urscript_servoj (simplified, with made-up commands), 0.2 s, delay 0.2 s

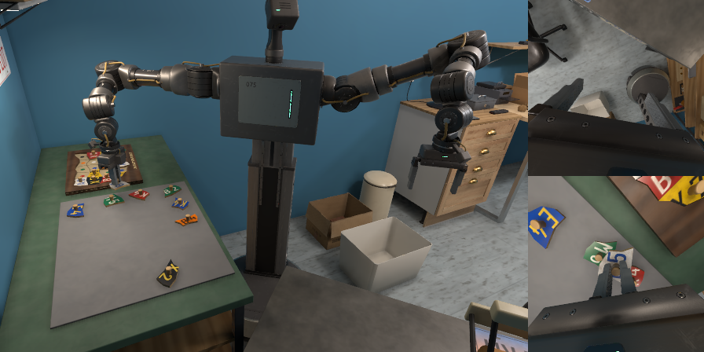R joints 94 99 -111 124 -76 -9 23, 251 -555 80, 0 1 -100, -100 -1 0, 15. L joints -12 118 6 120 -69 19 129, 360 522 257, 0 0 -100, 0 -100 0, 110. Torso joints 792. Base. Camera 1286 155 718, -88 -12 -46, -16 99 4
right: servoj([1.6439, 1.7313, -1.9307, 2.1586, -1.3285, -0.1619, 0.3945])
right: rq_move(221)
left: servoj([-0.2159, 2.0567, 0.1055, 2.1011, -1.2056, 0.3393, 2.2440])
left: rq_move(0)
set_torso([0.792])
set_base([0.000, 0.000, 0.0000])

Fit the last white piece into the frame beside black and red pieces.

right: servoj([1.4397, 1.9751, -1.7999, 1.9451, -1.2207, -0.0756, 0.1352])
right: rq_move(233)
left: servoj([-0.2163, 2.0580, 0.1036, 2.1040, -1.2028, 0.3368, 2.2469])
set_base([0.000, 0.000, -0.0002])
